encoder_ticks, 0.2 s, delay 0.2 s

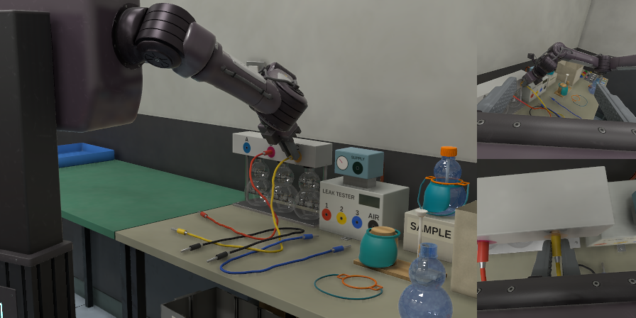R joints 53 31 -47 75 -63 -60 115, 677 -234 206, 54 -21 -82, -35 -94 1, 12. L joints 30 67 -18 108 -43 47 -109, 490 160 479, 15 -99 -7, -98 -16 13, 110. Torso joints 811. Base. Camera -958 -906 522, 87 45 -18, 46 -89 0
2657,2403,1509,2896,1332,1369,3362,12,2392,2809,1844,3273,1561,2587,806,110,811,0,0,2048

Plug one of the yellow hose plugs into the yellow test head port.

2639,2422,1509,2944,1343,1357,3377,30,2378,2815,1857,3281,1569,2589,811,110,811,1,0,2048
